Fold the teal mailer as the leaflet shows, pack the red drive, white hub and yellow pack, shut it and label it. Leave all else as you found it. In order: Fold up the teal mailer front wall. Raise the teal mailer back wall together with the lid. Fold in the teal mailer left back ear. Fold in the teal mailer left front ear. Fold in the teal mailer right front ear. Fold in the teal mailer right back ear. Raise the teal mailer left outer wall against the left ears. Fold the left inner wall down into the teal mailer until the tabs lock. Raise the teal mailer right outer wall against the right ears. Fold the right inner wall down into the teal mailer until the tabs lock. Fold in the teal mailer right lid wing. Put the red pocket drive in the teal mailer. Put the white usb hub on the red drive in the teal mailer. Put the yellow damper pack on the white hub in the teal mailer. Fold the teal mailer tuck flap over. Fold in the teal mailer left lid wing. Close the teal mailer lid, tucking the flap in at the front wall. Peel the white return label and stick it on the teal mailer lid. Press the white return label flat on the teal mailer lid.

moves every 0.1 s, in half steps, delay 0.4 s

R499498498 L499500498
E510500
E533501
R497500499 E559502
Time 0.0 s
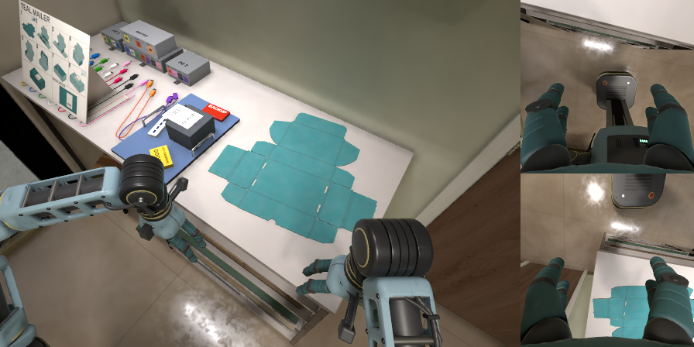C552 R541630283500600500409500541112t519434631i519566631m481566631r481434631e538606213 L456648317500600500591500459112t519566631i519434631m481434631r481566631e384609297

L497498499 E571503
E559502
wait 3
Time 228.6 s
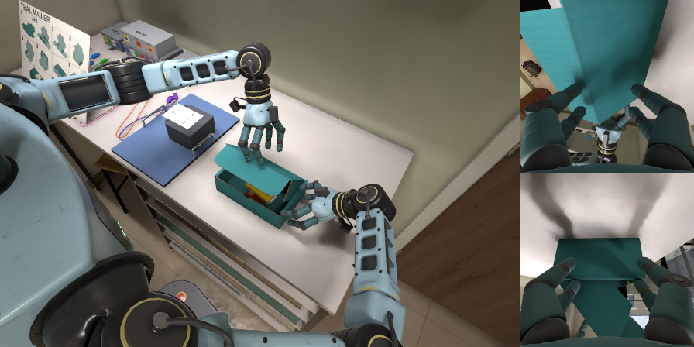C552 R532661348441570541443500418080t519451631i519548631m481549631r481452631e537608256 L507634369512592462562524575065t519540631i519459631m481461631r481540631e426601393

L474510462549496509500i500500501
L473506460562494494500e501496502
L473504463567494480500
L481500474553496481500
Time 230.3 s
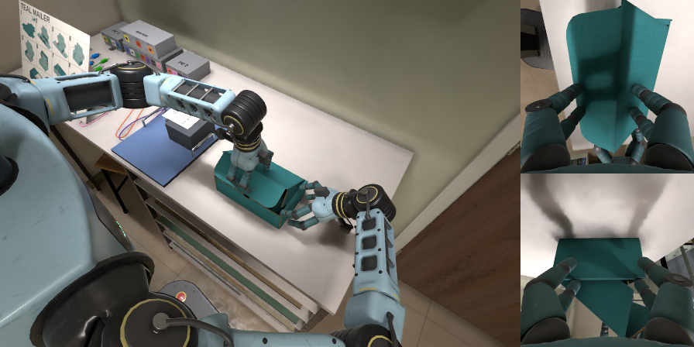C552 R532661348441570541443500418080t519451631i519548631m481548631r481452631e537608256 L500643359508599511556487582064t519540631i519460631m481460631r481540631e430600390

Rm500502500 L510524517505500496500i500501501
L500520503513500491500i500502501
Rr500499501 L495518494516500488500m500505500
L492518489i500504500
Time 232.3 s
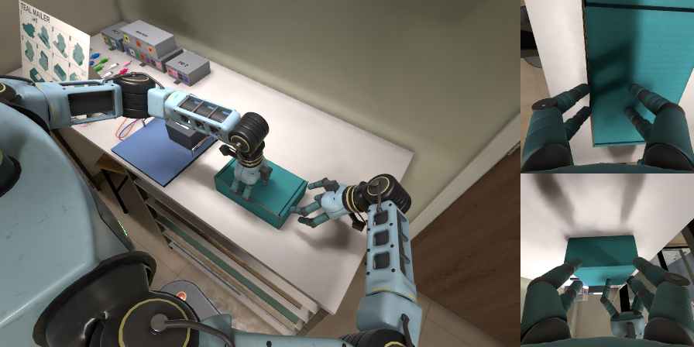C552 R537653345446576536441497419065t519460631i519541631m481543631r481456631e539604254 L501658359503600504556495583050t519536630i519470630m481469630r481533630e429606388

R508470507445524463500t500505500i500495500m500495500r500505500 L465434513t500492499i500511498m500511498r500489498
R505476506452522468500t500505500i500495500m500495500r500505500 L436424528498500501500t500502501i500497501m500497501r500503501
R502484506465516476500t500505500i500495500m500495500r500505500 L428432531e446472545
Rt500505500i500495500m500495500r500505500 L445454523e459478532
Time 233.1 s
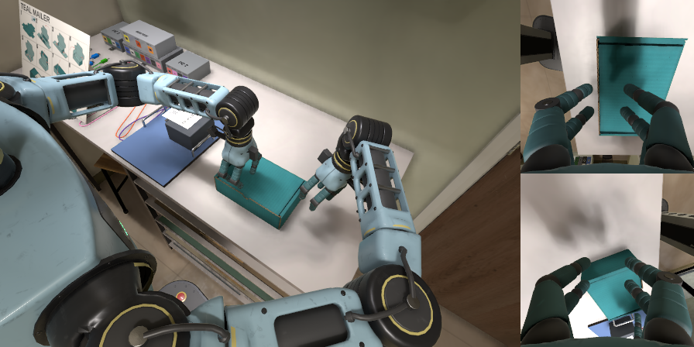C552 R541645346478598500422483440043t519471631i519531631m481533631r481466631e542591269 L492645362501600500556499583042t519530631i519472631m481472631r481528631e424602393

Rt500505500i500495500m500495500r500505500
Rt500505500i500495500m500495500r500505500
Rt500505500i500495500m500495500r500505500
Rt500505500i500495500m500495500r500505500
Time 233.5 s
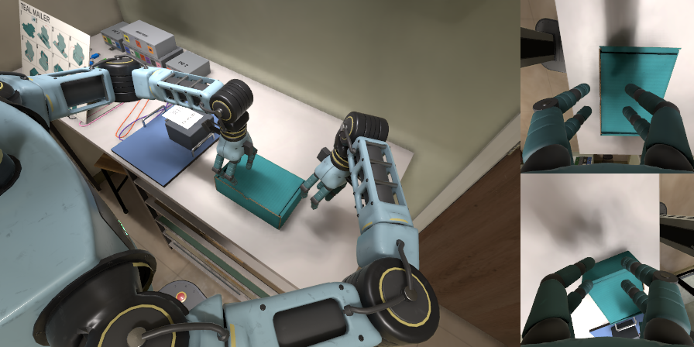C552 R542645346480598498421483441032t519477631i519525631m481527631r481472631e541590271 L490643363500600500556500583046t519531631i519469631m481469631r481531631e421601395

R496500498t500505500i500495500m500495500r500505500 L497500500
Rt500505500i500495500m500495500r500505500
Rt500505500i500495500m500495500r500505500
Rt500505500i500495500m500495500r500505500
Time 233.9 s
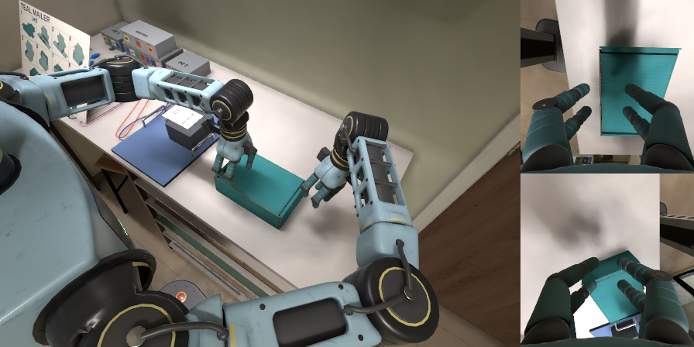C552 R542644346480598498421483441021t519483631i519520631m481522631r481477631e541590271 L490643363500600500556500583046t519531631i519469631m481469631r481531631e421601395

Rt500505500i500495500m500495500r500505500
Rt500505500i500495500m500495500r500505500
Rt500505500i500495500m500495500r500505500
Ri500495500m500495500r500505500
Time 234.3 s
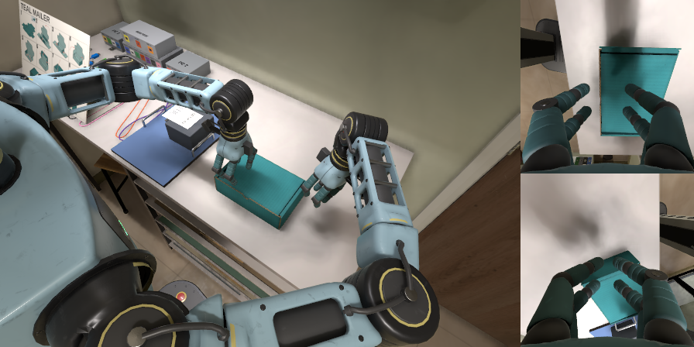C552 R541645346480598498421483441010t519489631i519515631m481517631r481482631e541591270 L490644363500600500556500583046t519531631i519469631m481469631r481531631e421601395

Ri500495500m500495500r500505500 L496498498
Ri500495500m500495500r500505500 L494498499
Rm500495500r500505500
Rt500503499i500496498m500498499r500503499 L494498499
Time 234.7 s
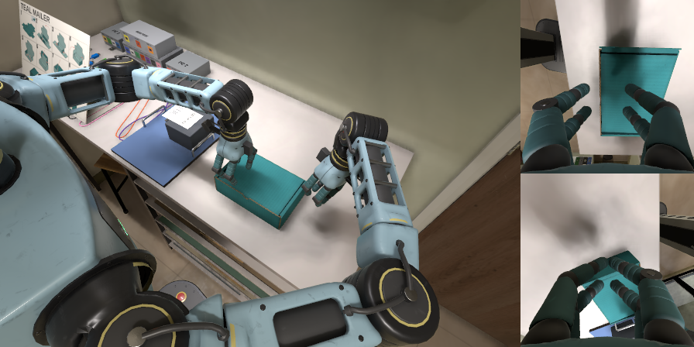C552 R541645346480598498421483441000t519494631i519509631m481511631r481488631e541591270 L490644363500600500556500583046t519531631i519469631m481469631r481531631e421601395

Rt500505498i500493497m500496498r500505498
hold
Ri500493497m500495498
Rm500496498 L497500502500502500500t500496500i500504500m500504500r500496500
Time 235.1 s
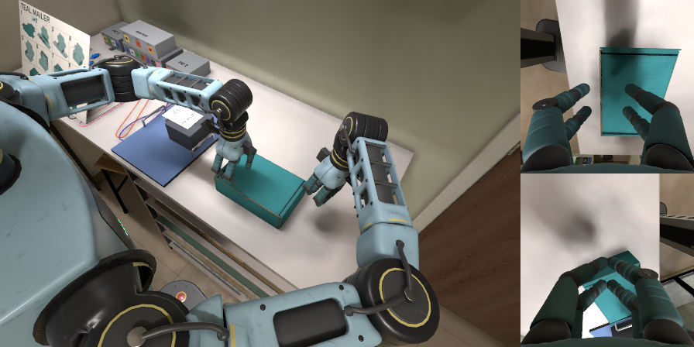C552 R541645346480598498421483441000t519494632i519507632m481507631r481493632e541591270 L489643363500600500556500583046t519531631i519469631m481469631r481531631e421601396

L472496536508522494500t500495500i500505500m500505500r500495500
L441490581517548485500t500495500i500505500m500505500r500495500
Rt500504498 L411488618521568477500t500494500i500505500m500505500r500495500
Ri500494497 L395488634521576475500t500498500i500502500m500502500r500498500
L389492636520578473500t500490497i500514496m500514496r500486496
Rt500503498 L391494635519576471500t500497499i500504499m500504499r500496499
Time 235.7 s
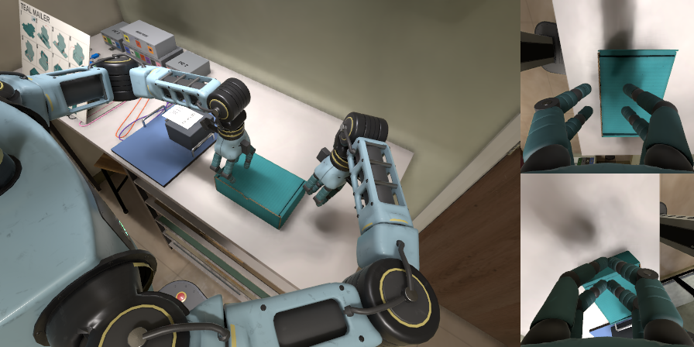C552 R542645346480598498421483441000t519495632i519507632m481506631r481493631e541591270 L488643366502600502560498580040t519528631i519472631m481472631r481528631e420600396

L393496631516574471500t500490497i500514496m500514496r500486496
Rr500504498 L391500628513574468500t500503502i500496502m500496502r500503502
Ri500495498 L389504626508574467500i500496502m500496502
L389508626505574464500r500507502
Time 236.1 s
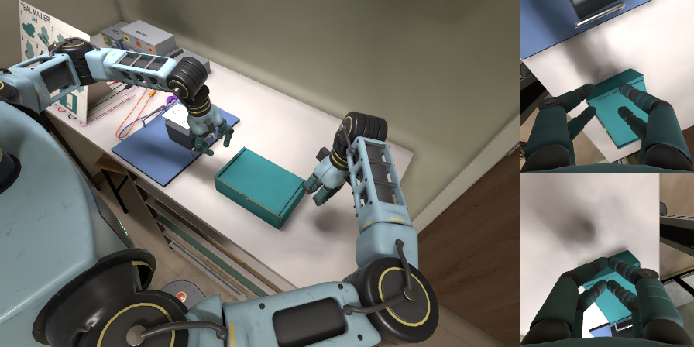C552 R541645346480598498421483441000t519495631i519507632m481506631r481493631e541591270 L472642387519598508586479547026t519521630i519479630m481479630r481521630e393596404

L389512626501574464500t500502500
Rt500503498 L391514628498576464500
L391520625494578465500
L395522617491580464500
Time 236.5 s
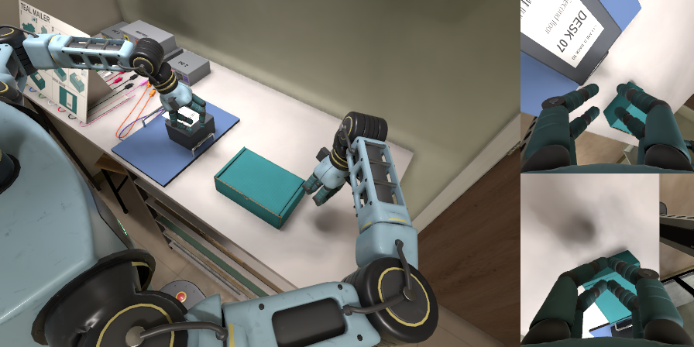C552 R541645346480598498421483441000t519495631i519507631m481506631r481493631e541591270 L455642408539592501592461508025t519521631i519480631m481480631r481520631e361588399

Rt500502499 L423516584493562470500
L454508546496538481500
Ri500496497
hold
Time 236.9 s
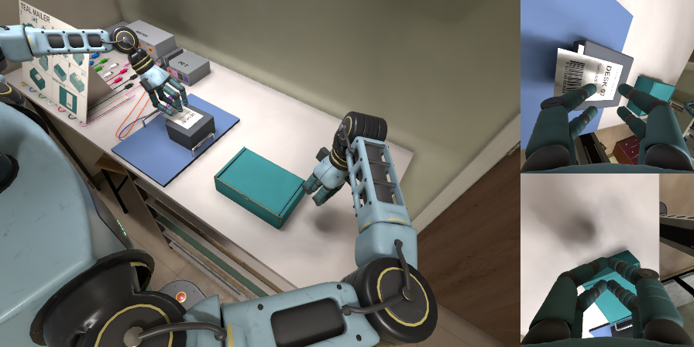C552 R541645346480598498421483441000t519494631i519507631m481506630r481493631e541591271 L437645428551583479579445473028t519522631i519478631m481478631r481523631e350582393

Ri500496498
hold
L499504498
Ri500496498r500503498 L496516498500502500500
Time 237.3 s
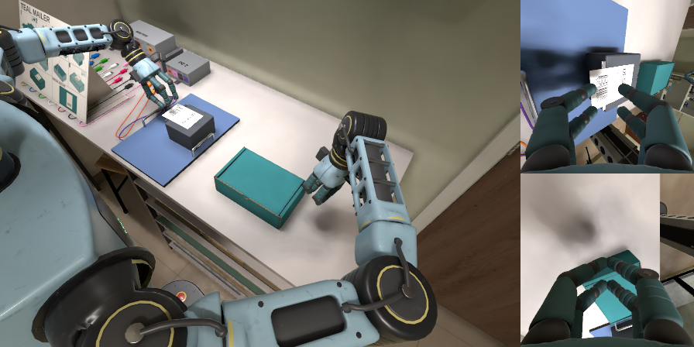C552 R541645346480598498421483441000t519494631i519507631m481506630r481493631e541591270 L430647437554576465565436459028t519522631i519478631m481478631r481523631e355587396

L493528498
Rm500497498 L493536498
L498536497
Rt500502499m500497499 L504532495
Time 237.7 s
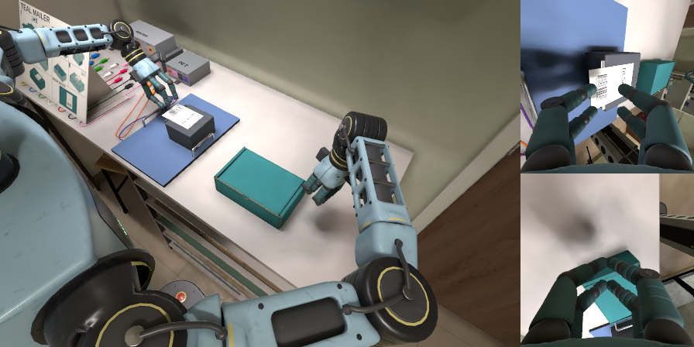C552 R541645346480598498421483441000t519494631i519507631m481506630r481493631e541591271 L430647437554577465565436459028t519522631i519478631m481478631r481523631e355587396

L510524490
L517514485
L521506482
L523500481
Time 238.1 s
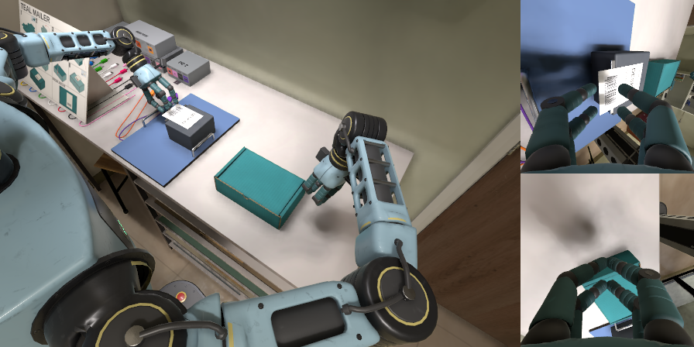C552 R541645346480598498421483441000t519494631i519507630m481506630r481493630e541591271 L429653437554576464564436458028t519522631i519478631m481478631r481523631e356588396

Ri500497499 L523496483
L517488485
L511484492t500495500i500506500m500506500r500495500
L504486495
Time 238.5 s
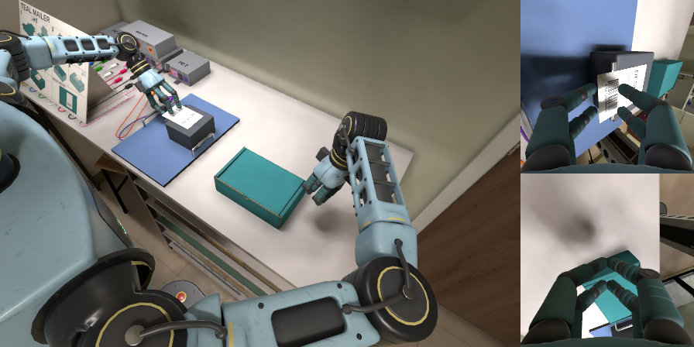C552 R541645346480598498421483441000t519494630i519507630m481506630r481493630e541591271 L431655435554577465564436458028t519522631i519478631m481478631r481523631e357590396

L500490497
L496494498t500495500i500506500m500506500r500495500
L494494499t500495500i500506500m500506500r500495500
L493496500t500495500r500495500
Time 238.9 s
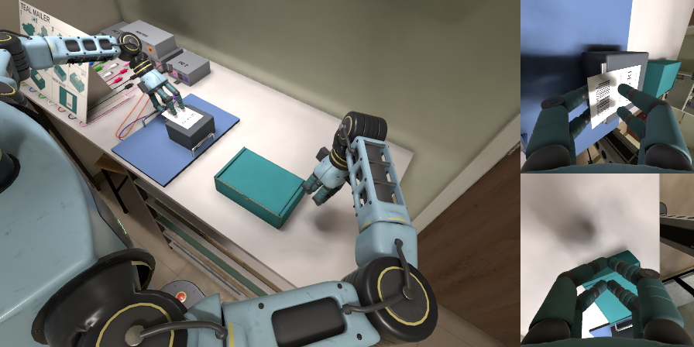C552 R541645346480598498421483441000t519494630i519507631m481506630r481493630e541591271 L434654433554577465564436458024t519520631i519480631m481480631r481521631e357589396

L494496502t500495500i500506500m500506500r500495500
Lt500495500i500506500m500506500r500495500
L496496501t500495500i500506500m500506500r500495500
Lt500495500i500506500m500506500r500495500
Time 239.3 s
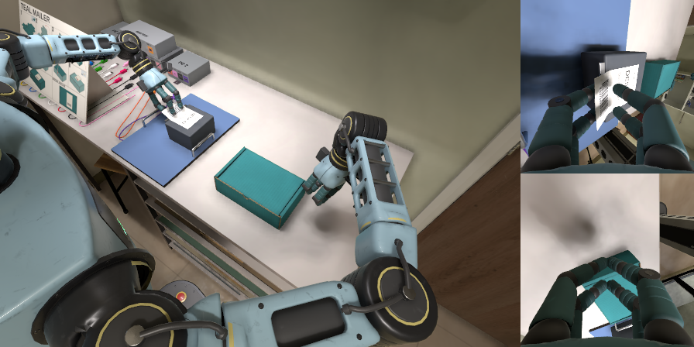C552 R541645346480598498421483441000t519494630i519507631m481506630r481493630e541591271 L434653433554577465564436458011t519514631i519487631m481487631r481515631e357589396

L494496499t500495500r500495500
Lt500500499r500495500
Lt500497499i500505498m500505498r500497499
L497498500t500494497i500510495m500510495r500492496
